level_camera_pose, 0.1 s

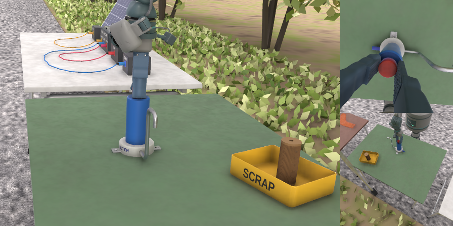R -57 294 1082, -1 100 0, 11 0 -99, 31. Camera 1250, 2 30 95, 100 -6 0
R486573521499600500511500401031

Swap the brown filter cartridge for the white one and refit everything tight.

R485574521499600500483500402021
